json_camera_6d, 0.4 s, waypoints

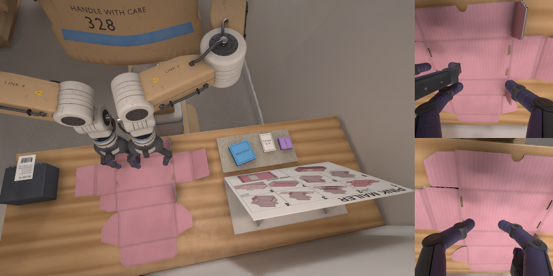R -274 89 691, 1 57 82, 98 -16 10, 37, tips 0 -23 145, 0 31 146. L -178 83 662, -9 57 82, 98 -9 17, 67, tips 0 42 146, 0 -42 147. Base. Camera 754, 7 -38 -92
{"right": {"position": [-0.274, 0.089, 0.691], "rotation": [-0.184, -0.806, 0.562, 0.983, -0.158, 0.095], "gripper": 0.037, "thumb": [0.000, -0.023, 0.145], "index": [0.000, 0.031, 0.146]}, "left": {"position": [-0.178, 0.083, 0.662], "rotation": [-0.174, -0.817, 0.550, 0.981, -0.095, 0.170], "gripper": 0.067, "thumb": [0.000, 0.042, 0.146], "index": [0.000, -0.042, 0.147]}, "base": [0.000, 0.000, 0.000]}

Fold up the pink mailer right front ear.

{"right": {"position": [-0.368, 0.048, 0.695], "rotation": [-0.175, -0.795, 0.581, 0.925, -0.334, -0.179], "gripper": 0.000, "thumb": [0.000, -0.012, 0.142], "index": [0.000, 0.011, 0.141]}, "left": {"position": [-0.195, 0.102, 0.704], "rotation": [-0.177, -0.817, 0.549, 0.984, -0.126, 0.129], "gripper": 0.068, "thumb": [0.000, 0.043, 0.146], "index": [0.000, -0.042, 0.147]}, "base": [0.000, 0.000, 0.000]}
